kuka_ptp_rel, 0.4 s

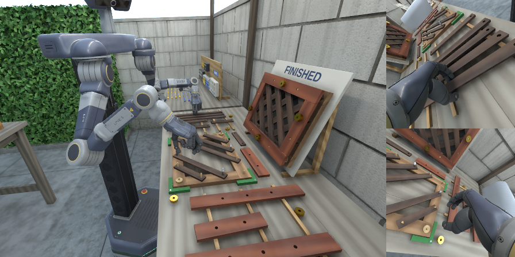R joints 77 38 -66 118 43 -88 3, 438 -285 172, 0 1 -100, 99 17 0, 41, tips 15 19 125, 24 74 125, 6 75 125, -10 40 66, -22 39 59. L joints 101 51 -81 72 87 -93 -102, 306 462 26, 1 -1 -100, -33 94 -1, 38, tips 15 -19 125, 23 -74 125, 6 -71 124, -10 -40 66, -21 -39 59. Torso joints 632. Base. Camera 599 -843 536, -21 88 -43, 98 21 -4

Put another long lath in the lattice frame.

L: GRIP(24.0)
L: SET_thumb({thumb_x 0.0, thumb_y -5.1, thumb_z -0.1})
L: SET_index({index_x -0.5, index_y 7.6, index_z 0.6})
L: SET_middle({middle_x -0.2, middle_y 6.8, middle_z -0.5})
